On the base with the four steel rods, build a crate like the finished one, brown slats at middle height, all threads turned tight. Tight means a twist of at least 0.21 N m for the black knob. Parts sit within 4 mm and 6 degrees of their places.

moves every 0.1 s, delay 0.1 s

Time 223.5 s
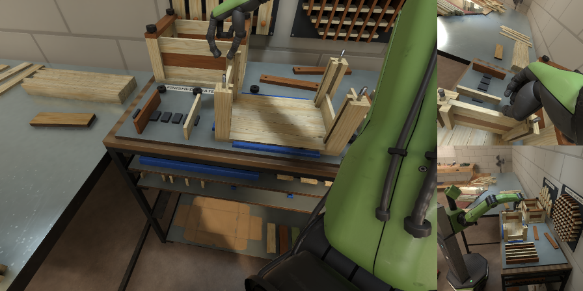C547 R505562384492598484407498537017t515532624i523564625m506564625r490540566e560504320 E465547

R497506506500505500500t500503500i500499500m500499500
R499502502500502500500t500506498i500498499m500498499r500500497
R499500501t501510497i499495499m499495498
Rt500497501i500501501m500501501r500500501
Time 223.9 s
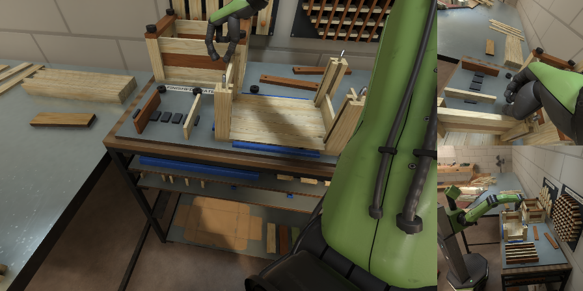C547 R504566387491598484411499545012t515535623i523562625m506562625r490540565e559505321 E465547

Rt500497501i500502501m500501501r500500502
Rt499493502i501502501r500500503 B500500506
Ri501499500r500500501 B500500520
R499500499 B500500538
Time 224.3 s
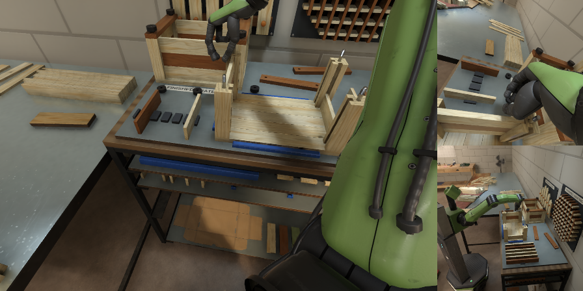C547 R503565387490598485411498545013t515534624i524562625m506561625r490540566e557505322 E465547

B500500553
B500500563
R498500500 B500500566
B500500564
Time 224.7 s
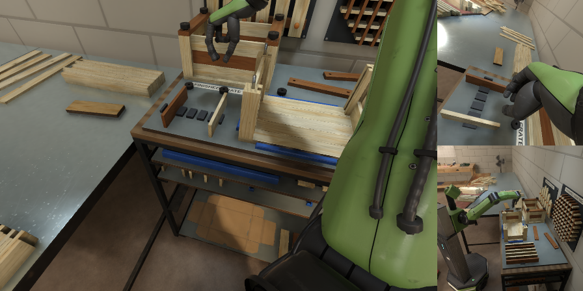C547 R503565387491598485411498545014t515533624i524561625m506561625r490540566e556505322 E465547

B500500555
B500500543
B500500527
R502499500
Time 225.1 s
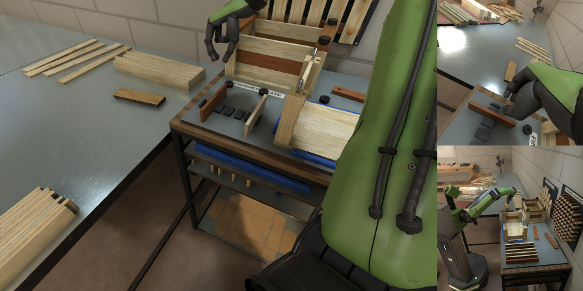C547 R503566387491598485411499545014t515533624i524561625m506561625r490540566e559505321 E465547

hold
hold
hold
hold
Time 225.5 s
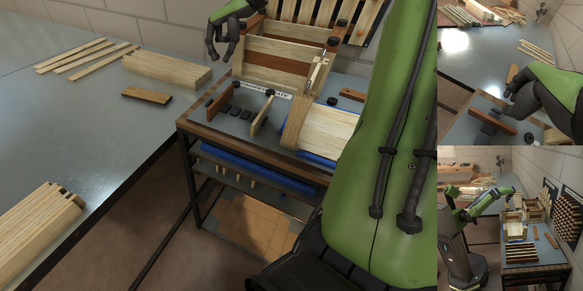C547 R503565387491598485411498545014t515533624i524561625m506561625r490540566e558505321 E465547

R500508500
R500518501499501500500
R501529501
R501536500499501500500
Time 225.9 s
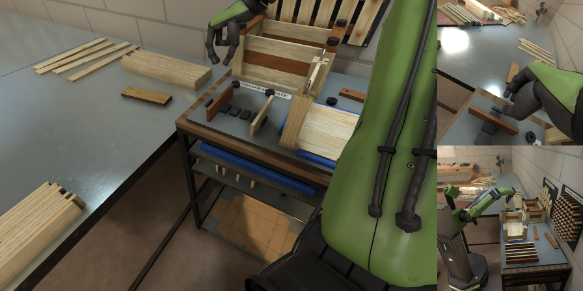C547 R503570387491598484411499546014t515533624i524561625m506561625r490540566e559507323 E465547

R501538500500502500500
R500534500
R500526499501501499500
R499517499
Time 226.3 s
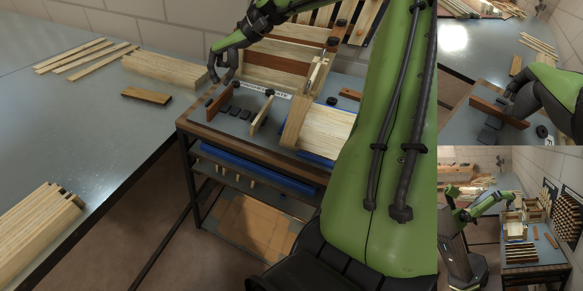C547 R504586387490598484412499547014t515533624i524561625m506561625r490540566e561512326 E465547

R500511500
R500508500
R500504500500501500500e500501501
hold
